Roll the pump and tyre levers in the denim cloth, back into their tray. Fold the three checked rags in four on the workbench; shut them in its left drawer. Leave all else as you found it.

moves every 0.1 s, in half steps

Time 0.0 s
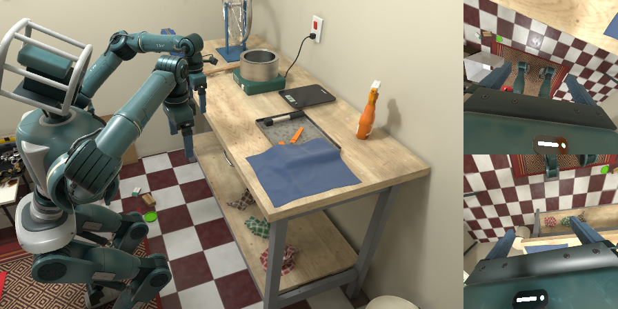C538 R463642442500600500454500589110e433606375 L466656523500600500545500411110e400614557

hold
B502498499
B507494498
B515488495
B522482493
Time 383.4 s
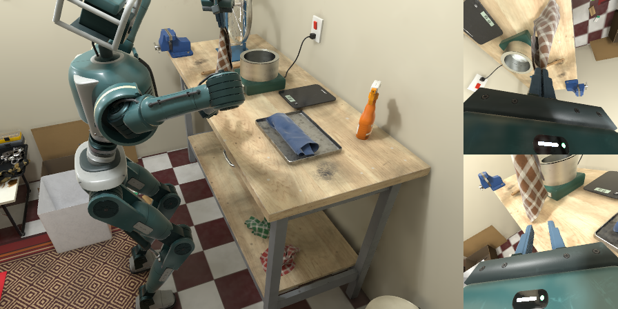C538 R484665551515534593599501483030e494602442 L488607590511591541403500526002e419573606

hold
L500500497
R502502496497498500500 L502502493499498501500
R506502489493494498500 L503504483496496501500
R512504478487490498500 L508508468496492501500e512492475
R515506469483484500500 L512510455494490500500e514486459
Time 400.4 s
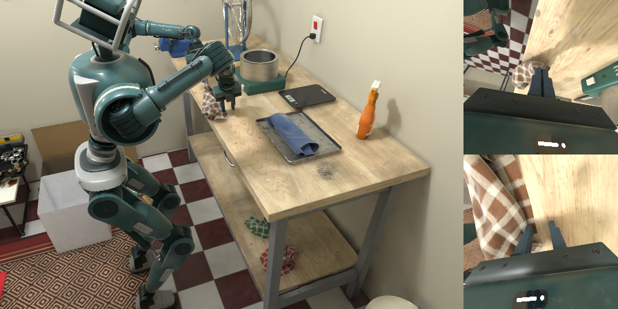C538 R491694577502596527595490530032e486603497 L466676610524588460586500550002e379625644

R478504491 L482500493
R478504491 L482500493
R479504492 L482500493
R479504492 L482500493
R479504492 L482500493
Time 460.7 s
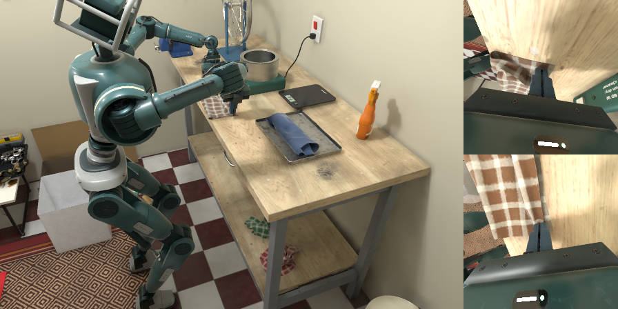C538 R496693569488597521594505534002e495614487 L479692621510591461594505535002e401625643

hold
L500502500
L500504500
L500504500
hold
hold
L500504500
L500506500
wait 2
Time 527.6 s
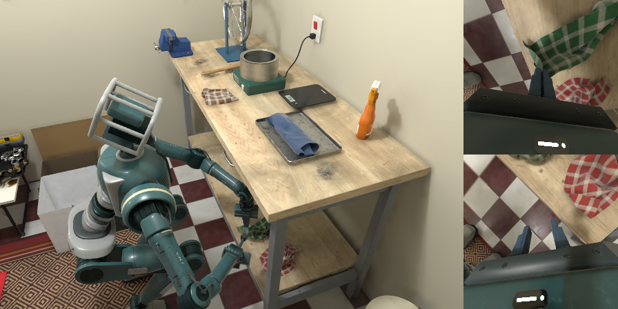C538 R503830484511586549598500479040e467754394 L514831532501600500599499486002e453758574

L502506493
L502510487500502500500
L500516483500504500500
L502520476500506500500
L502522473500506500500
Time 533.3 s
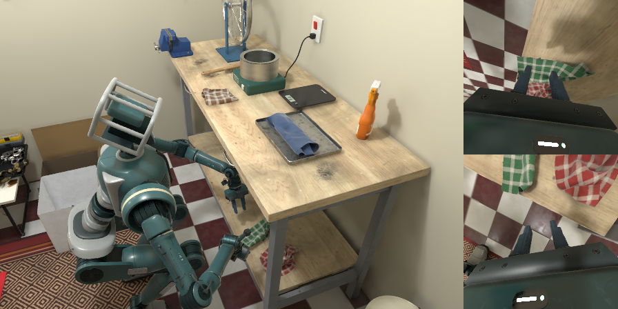C538 R504831490518591537584505447037e467764401 L506827554518593468587500550037e429765605

R500502520491530508500 L491504548
R501502518491530508500 L491502542
R501502518493530507500 L492502538
R500502520493530507500 L494502525
R500502520493530507500 L494502517
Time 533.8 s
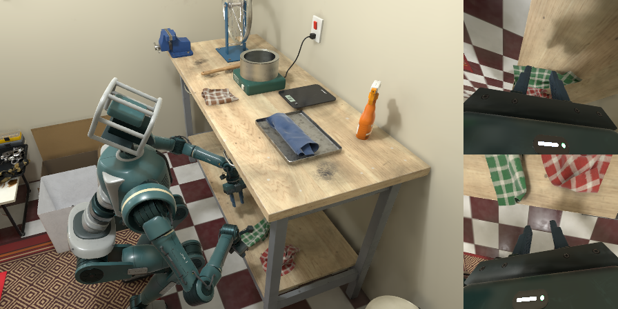C538 R504831495520595524565506424037e468772411 L504827565519593468587500550037e424764610

R500502520491530508500
R500502520491532508500 L500500503
R498504518493530507500
R498504518493530507500
R498504518493530507500
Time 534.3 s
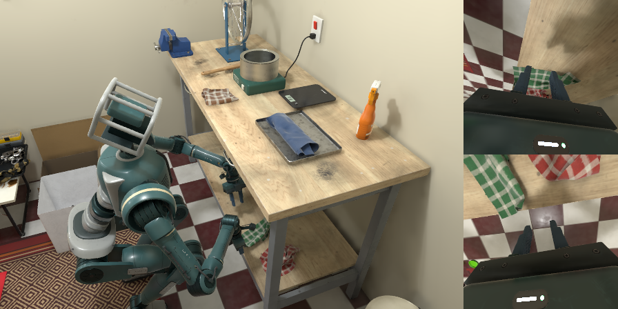C538 R504832501518598512539504408037e470778423 L504827566518593468587500550037e424764610

R498504518493530507500
R498504518493530507500
R498506521496530507500
R498508521498530507500
R497508523503532506500e508502526
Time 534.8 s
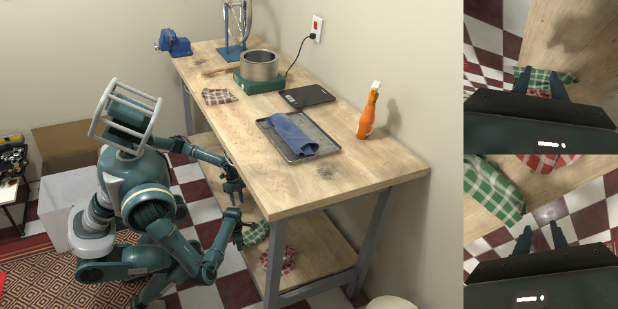C538 R504834506512599503511501401037e470782435 L504827566518593468587500550037e424764610

R498506524506532506500e514496517
R500508523506530506500e505500520
R497510523504530507500
R497510523507532507500
R500510523506532506500e500504520
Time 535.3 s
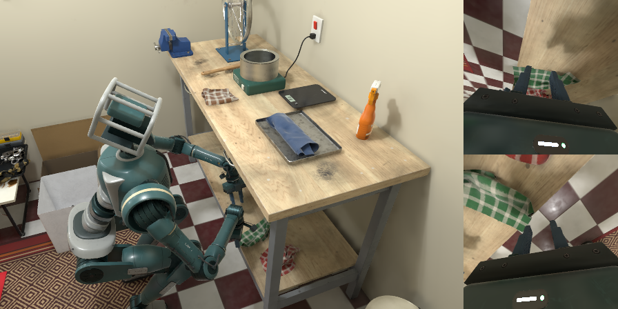C538 R503836512507600505480506402037e470783441 L504827566518593468587500550037e424764610

R500510523504530507500e508498517
R500510523506530506500e502500520
R497510523506530506500
R497510523506532506500
R498510524506532506500
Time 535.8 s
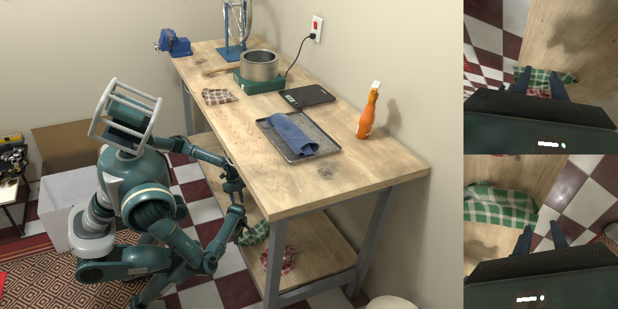C538 R503839519503600508451508413037e470784446 L504827566518593468587500550037e424764610

R500512523504530507500e498502518
R500512523504530507500e508498514
R500510523506532506500e503500514
R498508524506530506500
R498510521506528506500
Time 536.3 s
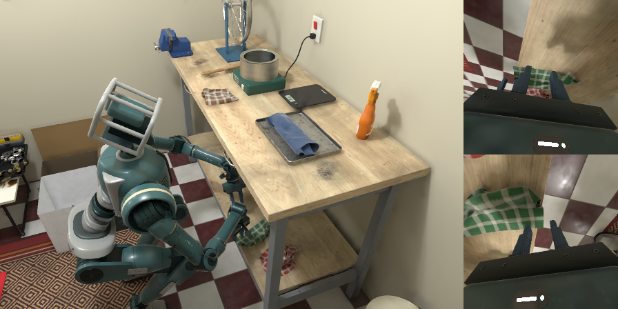C538 R502842525499599513427508432037e469784451 L504827566518593468587500550037e424764610

R500510517504526504500
R500506514503518503500
R500502508501510501500e504498504
hold
R500500500
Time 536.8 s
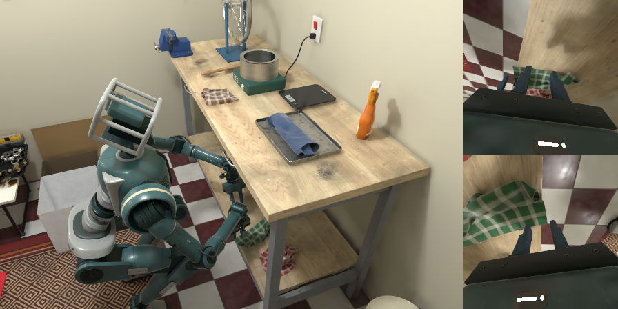C538 R502844528498599515418507444037e468785454 L504828566518593468587500550037e424764610

R500500500500500500500
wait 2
R501502501
R500506503
R499512501
R499518501
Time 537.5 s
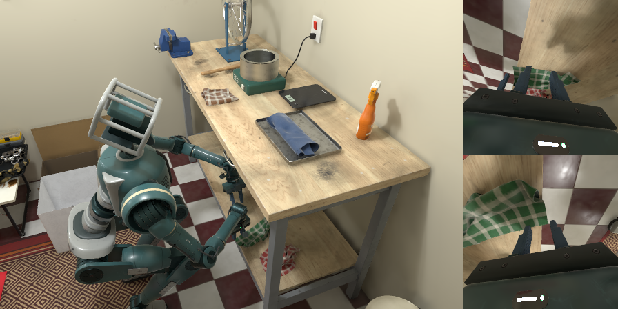C538 R502845529498599515418507444037e468785454 L504827566518593468587500550037e424764610

R500520503
R500520503
R501520501
R501518501
R501512501
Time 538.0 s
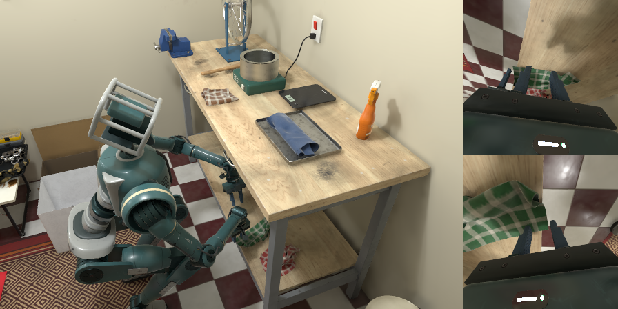C538 R502850529498599515418507444037e467785456 L504828566518593468587500550037e424764610

R500506503501500501500e507494499
hold
hold
R499502499
hold
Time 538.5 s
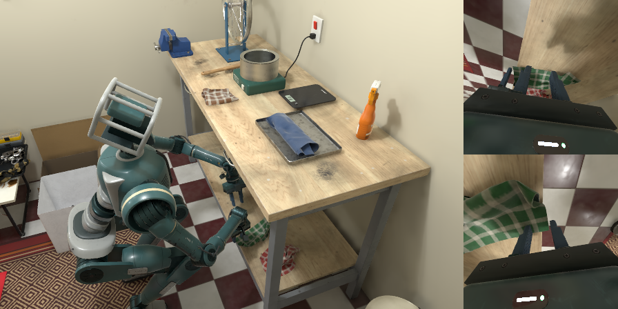C538 R502851530498599516418507444037e468784456 L504828566518593468587500550037e424764610

hold
hold
R500502500
R500504500
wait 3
R500502500
